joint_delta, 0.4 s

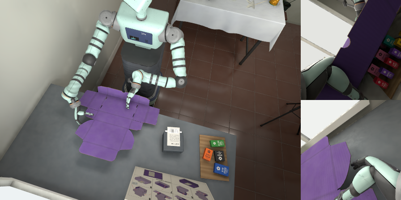R joints 67 22 -2 47 79 -70 78, 755 -136 852, 12 94 -33, 80 -28 -53, 81, tips 12 -11 103, 18 89 104, 3 89 106. L joints 61 38 -68 118 25 -107 106, 539 66 799, 49 14 -86, -87 19 -46, 81, tips 13 11 103, 17 -89 104, 4 -90 106. Torso joints 159. Base. Camera 991 272 1863, -44 -7 -90, -27 96 6

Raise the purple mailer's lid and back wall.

R496460510491506548483500t500500500i500500500m500500500 L501498497491501505499499t499499500i500501500m501504501 B500500500
